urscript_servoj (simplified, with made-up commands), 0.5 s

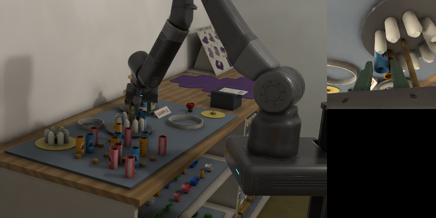R joints 36 51 101 -64 29 -59, 412 -412 85, -8 -48 -87, 99 -16 0, 31. Torso joints 474. Base. Camera 524 1281 595, -11 -95 -28, -99 9 5
servoj([0.6296, 0.8868, 1.7698, -1.1149, 0.5059, -1.0381])
rq_move(184)
set_torso([0.474])
set_base([0.000, 0.000, 0.0000])

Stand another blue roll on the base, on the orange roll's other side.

servoj([0.5610, 0.8357, 1.7436, -0.9014, 0.5999, -1.1099])
rq_move(175)
